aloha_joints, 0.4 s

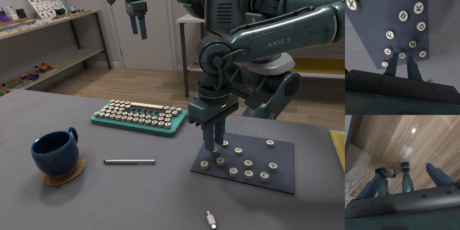R joints 108 46 -88 116 -72 98 -109, 382 -166 186, 0 0 -100, 0 -100 0, 110. L joints 107 78 -115 102 92 -81 129, 414 429 38, 1 0 -100, 96 27 0, 23. Torso joints 251. Base. Camera 647 794 385, -30 -80 -52, -91 41 -10
[1.864, 1.358, -2.004, 1.778, 1.601, -1.409, 2.252, 0.21, 1.881, 0.811, -1.532, 2.021, -1.261, 1.712, -1.904, 1.00, 0.251, 0.000, 0.000, 0.000]

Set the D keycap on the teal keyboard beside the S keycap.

[1.832, 1.342, -2.014, 1.769, 1.586, -1.379, 2.261, 0.21, 1.881, 0.811, -1.532, 2.021, -1.261, 1.711, -1.904, 1.00, 0.251, 0.000, 0.000, 0.000]
